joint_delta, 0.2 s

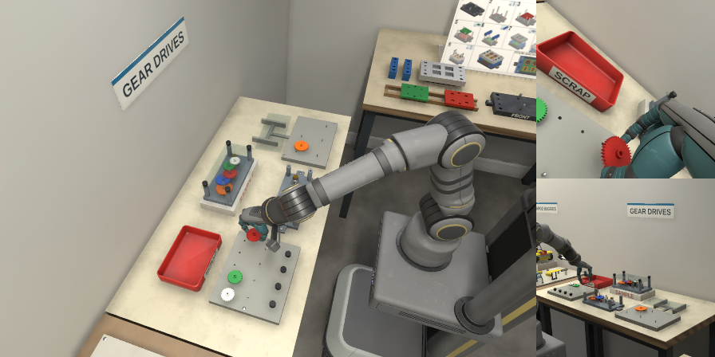R joints -14 12 18 103 -42 45 70, 496 174 69, 0 -1 -100, 97 -25 0, 19, tips 13 17 104, 13 60 105, 5 38 53. Torso joints 386. Base. Camera 317 586 791, 21 -62 -75, -95 -31 -1

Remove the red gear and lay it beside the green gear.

R448584504429450525569485t501516497i503484496m500500500 B500500500
